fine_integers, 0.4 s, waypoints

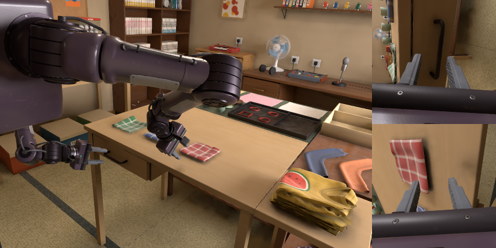R 521 -186 843, 64 0 -76, -76 1 -64, 45. L 406 143 735, 91 -18 -37, -38 0 -93, 40. Base. Camera -197 -714 1332, 75 54 -39, 60 -80 6
52060,-18601,84252,-18094,18221,-6651,4543,40614,14314,73529,-14233,16150,-11593,4038,0,0,0

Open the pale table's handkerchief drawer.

52023,-18665,83455,-18097,18264,-6562,4543,40593,14344,72736,-14236,16157,-11590,4038,8,0,0
